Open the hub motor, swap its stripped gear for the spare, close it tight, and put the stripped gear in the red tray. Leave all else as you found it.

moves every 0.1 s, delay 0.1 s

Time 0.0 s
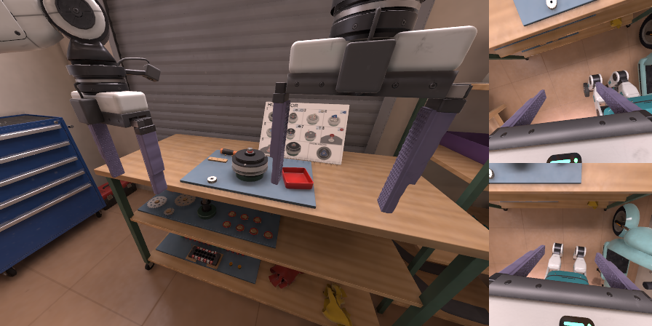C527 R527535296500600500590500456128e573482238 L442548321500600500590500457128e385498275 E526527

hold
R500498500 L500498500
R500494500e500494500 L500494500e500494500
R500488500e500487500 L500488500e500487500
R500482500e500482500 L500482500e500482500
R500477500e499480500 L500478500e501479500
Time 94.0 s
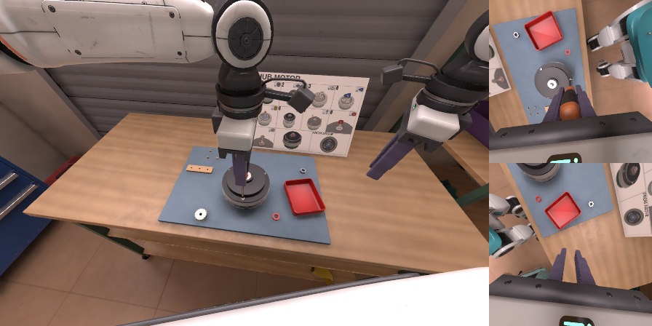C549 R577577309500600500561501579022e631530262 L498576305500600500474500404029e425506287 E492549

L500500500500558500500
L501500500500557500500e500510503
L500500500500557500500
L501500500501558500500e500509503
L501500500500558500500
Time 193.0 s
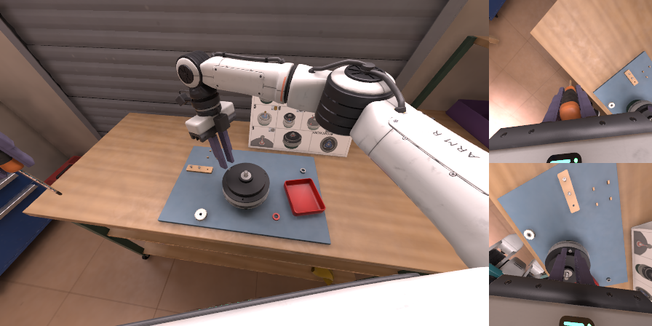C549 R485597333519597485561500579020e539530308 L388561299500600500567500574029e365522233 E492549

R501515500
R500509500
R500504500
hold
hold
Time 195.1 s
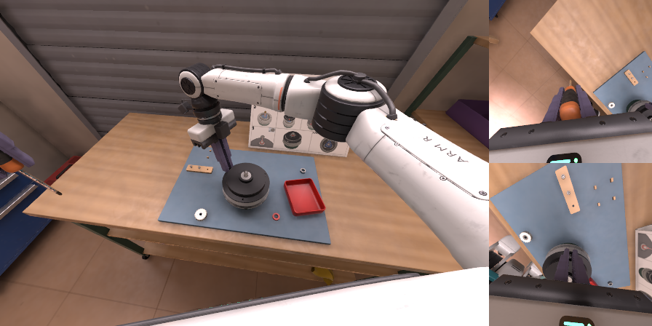C549 R485603333519597485561500579008e539534308 L388561299500600500567500574029e365522233 E492549

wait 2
R500491500
R499482501500503500500
R494480504503514501500
R488484508505527502500e497489499
R482491513506537502500
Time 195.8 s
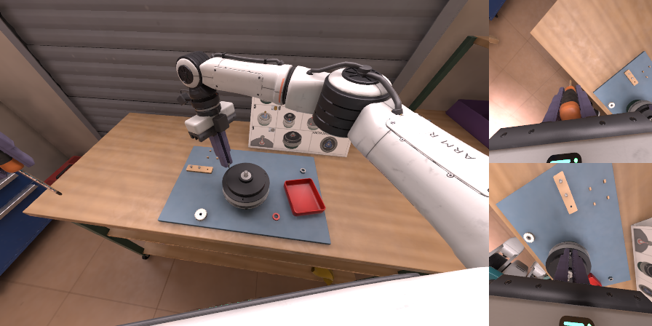C549 R484596334516598486572498569008e538529308 L388561299500600500567500574029e365522233 E492549

R478496517506542502500
R477501517504543503500
R477505517503544503500
R480512515502544503500
R483518513501544504500e498509499
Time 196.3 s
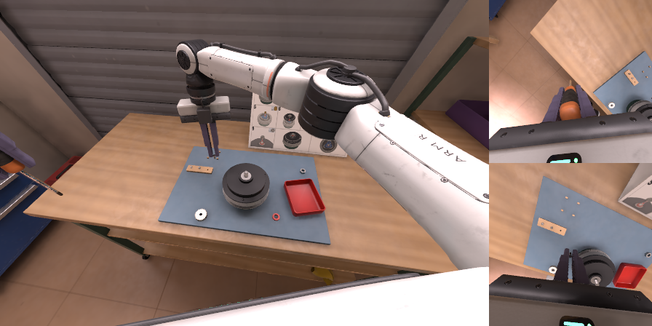C549 R473595342502599486600498503008e531531305 L388561299500600500567500574029e365522233 E492549

R487522510500544504500e507509504
R490524507498544504500
R493526505496544504500
R495526503495542504500
R496525502495532504500
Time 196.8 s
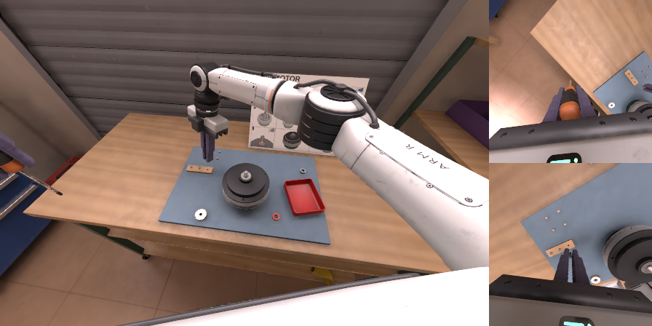C549 R466608347485598489568502427008e534538306 L388561299500600500567500574029e365522233 E492549

R498523500496521503500
R500514500498511501500
hold
hold
hold
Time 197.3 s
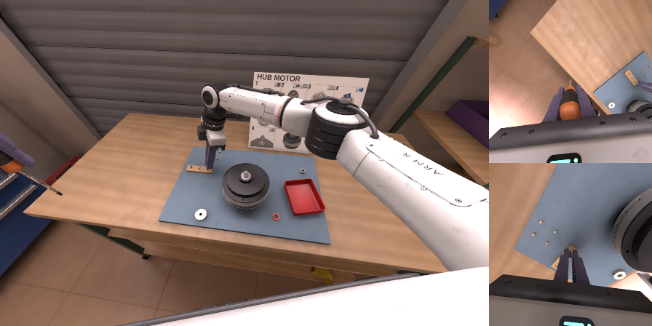C549 R465617348478597490538499408008e538544307 L388561299500600500567500574029e365522233 E492549

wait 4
R499504500
R499507500
R500506499
hold
hold
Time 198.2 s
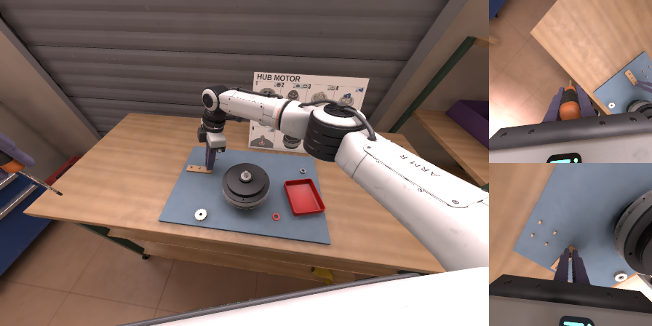C549 R465619347478597490538499408008e538545307 L388561299500600500567500574029e365522233 E492549

hold
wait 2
R500503500
R500505500
R500504500
hold
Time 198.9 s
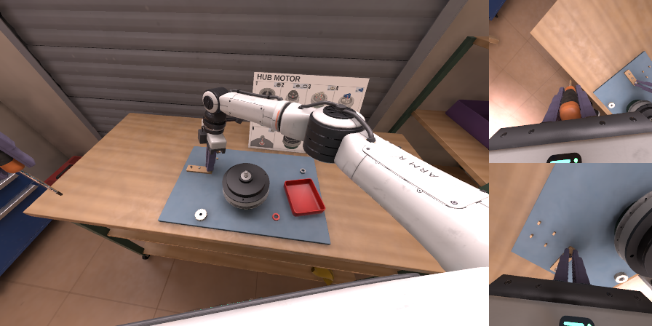C549 R465620347478597490538499408008e538546307 L388561299500600500567500574029e365522233 E492549

hold
hold
R500501500501500500512
hold
hold
hold
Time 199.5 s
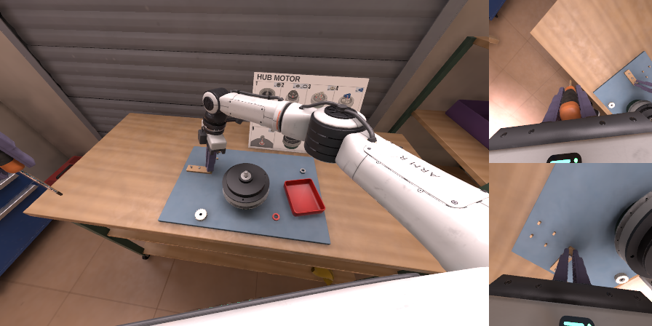C549 R465620348478597491538500408020e538546307 L388561299500600500567500574029e365522233 E492549

hold
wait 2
R500486500
R500471500500498500500e503481503
R503459499503489499500
R507453496506480497540
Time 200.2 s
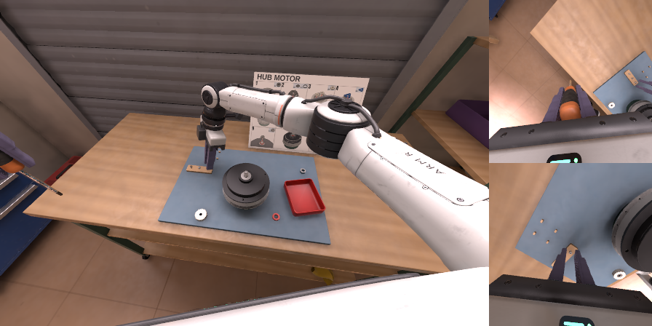C549 R465614347478597491539501408020e539542308 L388561299500600500567500574029e365522233 E492549

R516450489507474496540
R526453482507471495540
R537467474506469495533e539475504
R544481467505469495500
R549493463504469494500
